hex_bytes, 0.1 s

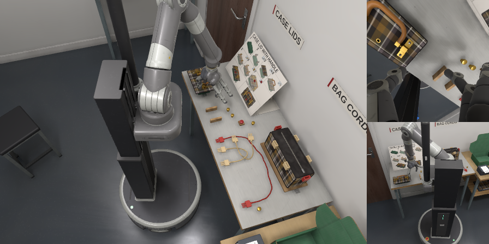R 146 1245 1029, 2 100 -5, 83 -4 -56, 94, tips 0 -66 176, 30 125 157, 0 52 178, -30 122 160. Base. Camera 2164, -1 84 54, 100 1 0

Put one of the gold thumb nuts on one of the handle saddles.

72A8E281880480970781B80081E8008008008008007D1800800800800800800800
